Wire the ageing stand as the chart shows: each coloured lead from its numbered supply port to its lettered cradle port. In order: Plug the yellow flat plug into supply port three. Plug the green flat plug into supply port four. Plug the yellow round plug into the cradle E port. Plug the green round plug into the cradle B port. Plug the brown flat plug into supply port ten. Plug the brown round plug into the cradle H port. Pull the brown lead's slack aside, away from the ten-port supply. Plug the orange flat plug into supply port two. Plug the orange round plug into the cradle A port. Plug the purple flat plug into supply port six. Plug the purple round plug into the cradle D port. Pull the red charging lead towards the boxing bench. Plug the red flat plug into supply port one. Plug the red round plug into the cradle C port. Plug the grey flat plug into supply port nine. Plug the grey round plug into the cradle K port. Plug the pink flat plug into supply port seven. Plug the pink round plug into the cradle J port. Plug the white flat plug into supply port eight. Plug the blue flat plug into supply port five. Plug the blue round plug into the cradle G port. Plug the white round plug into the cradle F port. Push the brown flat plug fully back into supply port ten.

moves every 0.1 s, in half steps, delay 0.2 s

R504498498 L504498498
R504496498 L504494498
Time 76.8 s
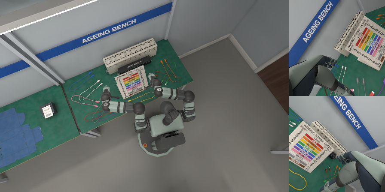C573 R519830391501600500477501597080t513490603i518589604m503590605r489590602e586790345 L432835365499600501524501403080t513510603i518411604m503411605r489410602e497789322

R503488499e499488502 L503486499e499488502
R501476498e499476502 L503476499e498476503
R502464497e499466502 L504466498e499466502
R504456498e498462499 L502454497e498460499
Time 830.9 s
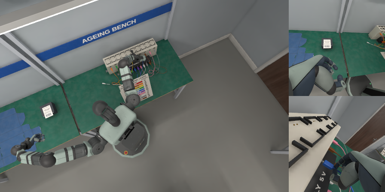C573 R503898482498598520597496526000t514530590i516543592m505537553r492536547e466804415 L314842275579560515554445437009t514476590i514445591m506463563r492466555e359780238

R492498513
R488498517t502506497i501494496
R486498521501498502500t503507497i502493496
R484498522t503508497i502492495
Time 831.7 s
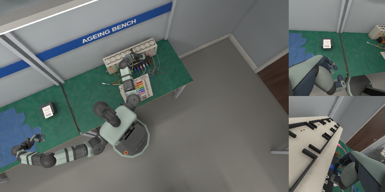C573 R501898485498598520597496525000t512531590i516544592m505537553r492536547e466807415 L314842275579560515554445437009t514476590i514445591m506463563r492466555e359780238

R506500491t504510495
R509500488
R509500488
Rt503509495i502491494
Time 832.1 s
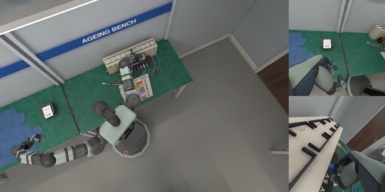C573 R501898484498598521596497526000t513531591i516543592m506537552r492536547e466805415 L314842275579560515554445437009t514476590i514445591m506463563r492466555e359780238

R507498492t503510494i502490493
hold
R502498496500500500500
hold
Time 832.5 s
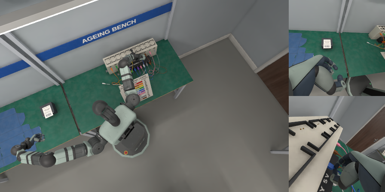C573 R501898484497598521596497527000t513531591i516543591m506537552r492536547e466805415 L314842275579560515554445437009t514476590i514445591m506463563r492466555e359780237

hold
hold
R500498497
hold
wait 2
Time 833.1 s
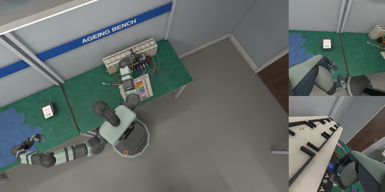C573 R501898484498598521596497527000t513531591i516543592m506537552r492536547e466805415 L314842275579560515554445437009t514476590i514445591m506463563r492466555e359780238

Ri502490494
Rt502509495i501493495m500500501r500500501
Rt502502498i500501498m500499505r500499504
Rt502495500i499510500m500499507
R503498498t501493500i498512500r500499505
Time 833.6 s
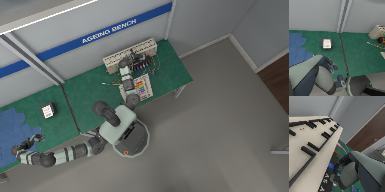C573 R501898484498598521596497527000t513530591i516543592m506537553r492536548e466805415 L314842275579560515554445437009t514476590i514445591m506463563r492466555e359780238

Rt500492501i498512501m500500505r500499505
Rt500496500i499506500m500500504
Ri500501500
hold
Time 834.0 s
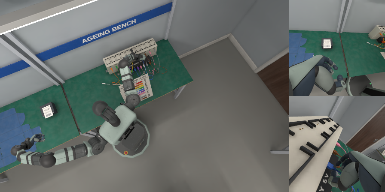C573 R502898484498598521596497527009t514524591i515555592m506536560r492534554e466805415 L314842275579560515554445437009t514476590i514445591m506463563r492466555e359780238

R502484489
R503462475500496500500
R487446460500488500500
R461440445500480500500
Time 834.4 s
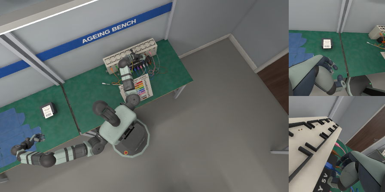C573 R502895482497598521596497528010t515523590i515555591m506536562r492534555e466800414 L314842275579560515554445437009t514476590i514445591m506463563r492466555e359780238

R437448437500472500500
R422462434501468502500
R413476435501466502500
R409486439498466501500
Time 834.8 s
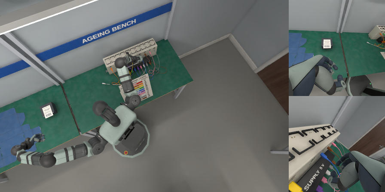C573 R489884469493598521589497546010t515523590i515555591m506536562r492534555e459782406 L314842275579560515554445437009t514476590i514445591m506463563r492466555e359780238

R407496440498466501500
R408502442500464503500e447484457
R407506443500464503500e449492459
R405512444500466503500
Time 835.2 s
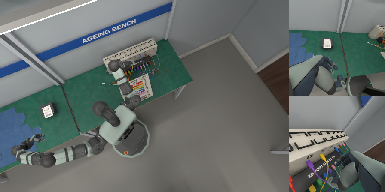C573 R470882457487598518576498565010t515523590i515555591m506536562r492534555e452776398 L314842275579560515554445437009t514476590i514445591m506463563r492466555e359780238

R406518446501466502500
R406522446500466503500
R409528446498468501500
R410532450500470503500
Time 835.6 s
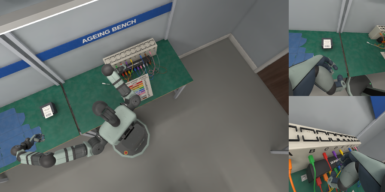C573 R448885444482597514555498583010t515523590i515555591m506536562r492534555e441776389 L314842275579560515554445437009t514476590i514445591m506463563r492466555e359780238

R411540452500472503500
R414546452500472503500
R419556456501474502500
R424566460500478500500
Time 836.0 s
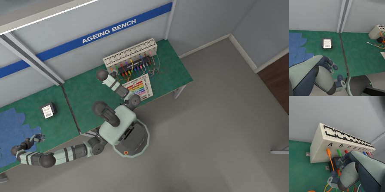C573 R428894433478597509535499594010t515523590i515555591m506536562r492534555e431781382 L313842275579560515554445437009t514476590i514445591m506463563r492466555e359780238

R437574467498484501500
R453578475500490503500
R471570485501492502500e488570511
R488556494e499556518
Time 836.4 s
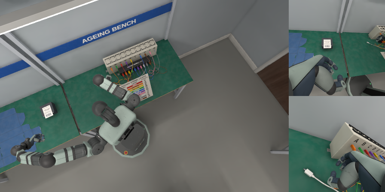C573 R410911423477597505519500598010t515523590i515555591m506536562r492534555e420799377 L313842275579560515554445437009t514476590i514445591m506463563r492466555e359780238

R500536500
hold
hold
R502498499
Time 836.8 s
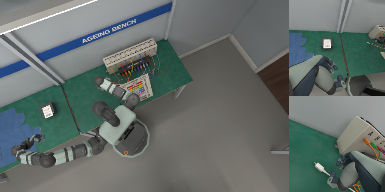C573 R408920422477597505517500598010t515523590i515555591m506536562r492534555e420807379 L314842275579560515554445437009t514476590i514445591m506463563r492466555e359780238

hold
hold
hold
hold
hold
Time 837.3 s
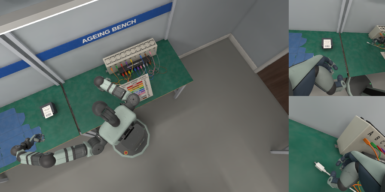C573 R408920422476597505517499598010t515523590i515555591m506536562r492534555e420807379 L313842275579560515554445437009t514476590i514445591m506463563r492466555e359780238

hold
R503498500
hold
R504498502
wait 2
R503502500
R497512502498498501500t500501500i500499500
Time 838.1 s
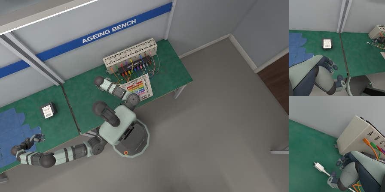C573 R408920423476597505517499598010t515523590i515555591m506536562r492534555e420807380 L313842275579560515554445437009t514476590i514445591m506463563r492466555e359780238

R491524504t500504499i500497499m500500499r500500499
R489534506t500501500i500499500m500501500r500500501
R489540506t500503499i500497499m500500499r499500500
R495534504t500499501i500501501m500500501r500500501
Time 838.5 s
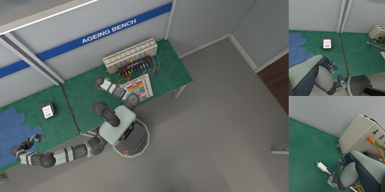C573 R406925423476597504516500599007t515525590i515553591m506536562r492534555e420812380 L313842275579560515554445437009t514476590i514445591m506463563r492466555e359780238

R500524503
R503512500
hold
hold
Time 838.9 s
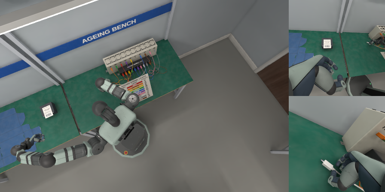C573 R405930424476597504516500599007t515525590i515554592m506536563r492534556e420817381 L313842275579560515554445437009t514476590i514445591m506463563r492466555e359780238

Rt500501500i500498500
Rt499505500i500495500
hold
Rt500504500i501495500
Ri501495500
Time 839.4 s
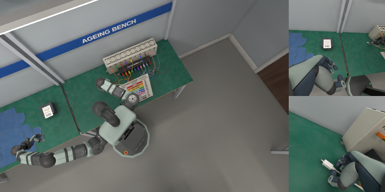C573 R405930424476597504516500599003t514528590i515551592m506536563r492534556e420818381 L313842275579560515554445437009t514476590i514445591m506463563r492466555e359780238

Ri500495500
Rt500502500i500495500
Rt500503500i501496499
Rt500501499i500498499
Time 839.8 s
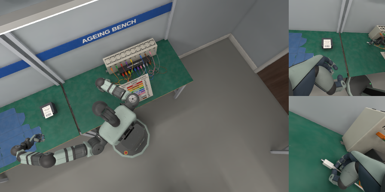C573 R405930424476597504516500599000t515529590i516546592m506536563r492534556e420818381 L313842275579560515554445437009t514476590i514445591m506463563r492466555e359780238

Rt500506497i501494496m500500498r500500498
Rt501509495i502491494m500500497
Rt501507497i502493496r500500497
Rt501504499i501496498m500500497
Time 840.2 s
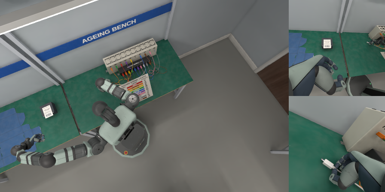C573 R405931424476597504516500599000t515531590i516544591m506536561r492534554e420818381 L313842275579560515554445437009t514476590i514445591m506463563r492466555e359780238

Rm500500497r500500498
Rt500504499r500500498
Rm500500497r500500498
hold
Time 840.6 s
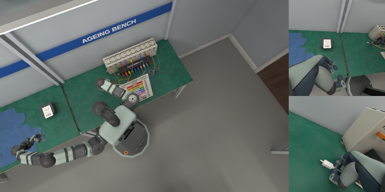C573 R405931424476597504516500599000t515531590i517544592m506536558r492534552e420818381 L313842275579560515554445437009t514476590i514445591m506463563r492466555e359780238

R503498500m500500497r500500498
R508482501
R517460502500504500500
R527436502501508502500m500501499r500501499
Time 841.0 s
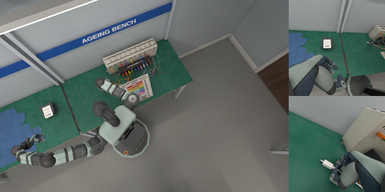C573 R405930424476597504516500599000t514531590i516544592m506536555r492534550e420818381 L313842275579560515554445437009t514476590i514445591m506463563r492466555e359780238

R536418505501510502500
R544408509498512501500
R552404513498514501500t501505498i501495497r500501499
R559404518500516500500t501506497i501494496e532408499
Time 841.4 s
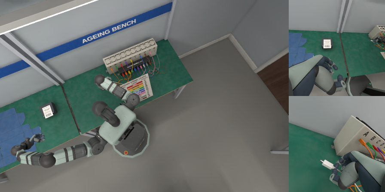C573 R412915425476597506523500597000t514531590i516544592m506537554r492535549e421805381 L313842275579560515554445437009t514476590i514445591m506463563r492466555e359780238

R562406523499518498500t501507497i501493496e539410495
R566412528499518498500t501506498i500494497m500500499r499501499
R570418533500520500500t501504498i500495497
R576422538500522500500
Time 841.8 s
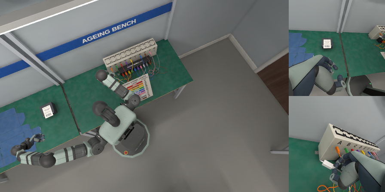C573 R426891430477597509537500593000t514531590i517544592m506537553r492536548e432779382 L313842275579560515554445437009t514476590i514445591m506463563r492466555e359780238

R581430541500526500500i501495497
R587440545500530500500m500500501
R591448547499534498500
R595460549499536498500
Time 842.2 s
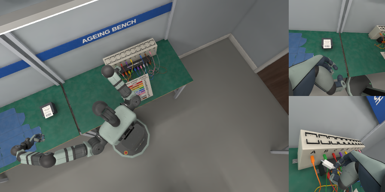C573 R444875440479597514555500584000t514531590i516544592m506537553r491536547e446766384 L314842275579560515554445437009t514476590i514445591m506463563r492466555e359780238

R597474549500538500500
R602490548500538500500
R604506544500536500500
R604524542499536498500
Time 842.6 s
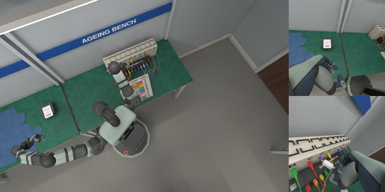C573 R462869449483597518574500567000t514531590i516544592m506537553r491536547e455763387 L314842275579560515554445437009t514476590i514445591m506463563r492466555e359780238

R599540541499538498500
R588560536497534500500
R574574535497528500500
R553580530499522498500t501505498
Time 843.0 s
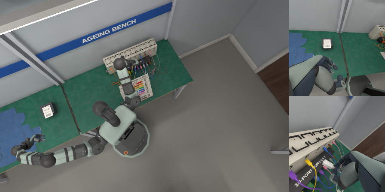C573 R487878459490597521591501542000t514531590i516544592m506537553r491536547e464773401 L314842275579560515554445437009t514476590i514445591m506463563r492466555e359780238

R534580525499516498500t501506497i501494496
R519566518499510498500t501507497i501493496m500500499
R508548511499506498500t501508496i502492495
R502524503t501507497i501493496
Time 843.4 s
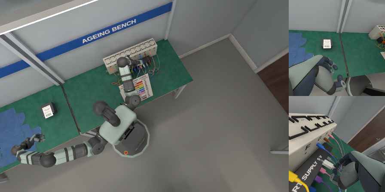C573 R495894465494598520595500530000t514531590i516544592m506537553r491536547e465786410 L314842275579560515554445437009t514476590i514445591m506463563r492466555e359780238

R502506499t501504499i501495498
R502498499503500500500
Rm500500501
Rt501505498i501495497
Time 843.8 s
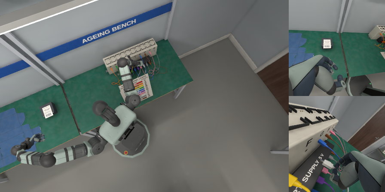C573 R495898466494598520596500529000t514531590i516544592m506537553r491536547e465793412 L314842275579560515554445437009t514476590i514445591m506463563r492466555e359780238

hold
hold
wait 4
R498500507
R494500515503500500500
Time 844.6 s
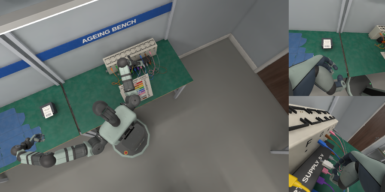C573 R495898466494598521596499528000t514530591i516544592m506537553r491536547e465793412 L314842275579560515554445437009t514476590i514445591m506463563r492466555e359780238

R492500519506498501500
R493498518506498501500
R493498518506500501500
R492500516506500501500
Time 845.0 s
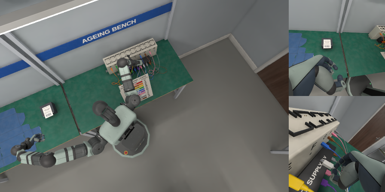C573 R494899470494597523596499529000t514530591i516544592m506537553r491536547e464795412 L314842275579560515554445437009t514476590i514445591m506463563r492466555e359780238

R492500516
R493498518
R495498514
R497500510
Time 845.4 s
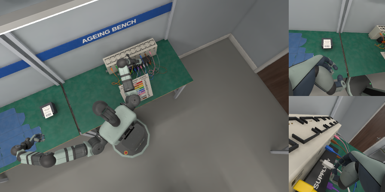C573 R491898474494596526596498529000t514530591i516544592m506537553r491536547e463797413 L314842275579560515554445437009t514476590i514445591m506463563r492466555e359780238

R496498508
R494498509
R491498514
R486498518t501506497i501494496
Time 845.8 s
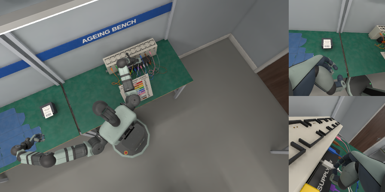C573 R490898476494596526596498529000t514530591i516544592m506537553r491536547e463798413 L314842275579560515554445437009t514476590i514445591m506463563r492466555e359780238

R484498522t502507497i501493496
R484498525t503508496i502492495m500500499
Rt504509496i502491494
Rt504510495i502490493
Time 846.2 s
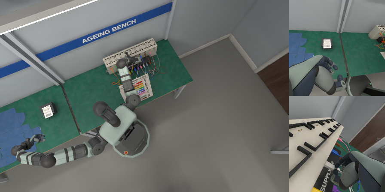C573 R489898478495597525596498529000t511531590i516544592m506537553r491536547e462800413 L314842274579560515554445437009t514476590i514445591m506463563r492466555e359780238

R495498504
R501498494
R507500490
R510500487
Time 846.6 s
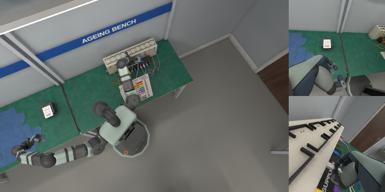C573 R489898478494596526596498529000t512532590i517544592m506537552r491536547e462800413 L314842275579560515554445437009t514476590i514445591m506463563r492466555e359780238

R509500488t503508496i501491495
Rt502509495i501490494
Rt502510495
hold
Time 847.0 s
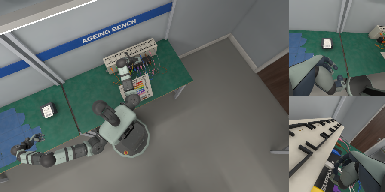C573 R489899478493596526595498530000t513531591i516543592m506537552r491536547e463799413 L313842275579560515554445437009t514476590i514445591m506463563r492466555e359780238

R502498496500500500500
hold
hold
hold
R502498499
